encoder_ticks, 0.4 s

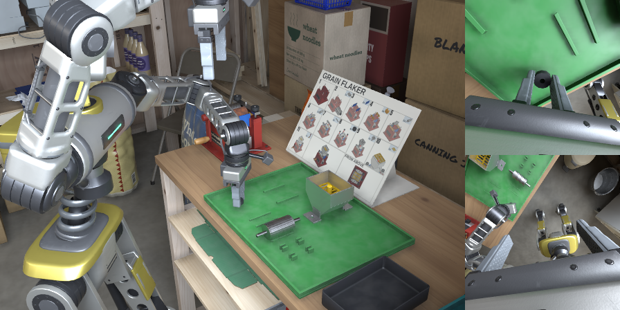R joints 157 -4 -119 61 -19 103 -125, 339 39 506, 0 0 -100, 0 -100 0, 110. L joints 50 64 -70 125 -113 87 50, 332 246 40, 0 0 -100, -15 -99 0, 27. Torso joints 450. Base. Camera 564 -904 817, -18 86 -48, 98 18 -5
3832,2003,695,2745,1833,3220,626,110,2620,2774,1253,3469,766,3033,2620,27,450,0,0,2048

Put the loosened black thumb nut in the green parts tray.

3830,2002,695,2742,1833,3221,625,110,2603,2770,1232,3452,736,3002,2525,0,450,0,0,2048
